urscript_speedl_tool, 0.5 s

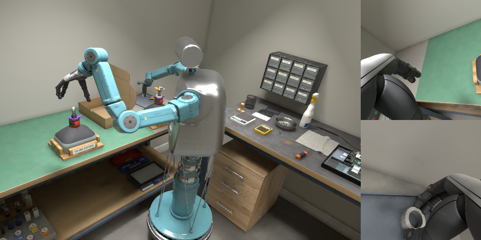R -197 887 2079, 0 100 2, -22 -2 98, 36, tips 15 22 125, 24 73 125, 6 72 125. L -392 489 1028, 0 100 0, 100 0 -9, 96, tips 15 12 123, 21 -106 124, 4 -106 125. Base. Camera 909, 6 47 88, 99 -12 0

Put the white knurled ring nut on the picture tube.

speedl(in_tool([0.000, 0.001, -0.042, 0.00, 0.00, 0.00]), a=5) # right
rq_move(200) # right
set_thumb([0.000, 0.000, 0.000]) # right
set_index([0.000, 0.000, 0.000]) # right
set_middle([0.000, 0.000, 0.000]) # right
speedl(in_tool([0.000, 0.000, 0.000, 0.00, 0.00, 0.00]), a=5) # left
rq_move(0) # left
set_thumb([0.000, 0.000, 0.000]) # left
set_index([0.000, 0.000, 0.000]) # left
set_middle([0.000, 0.000, 0.000]) # left
set_base([0.000, 0.000, 0.000])
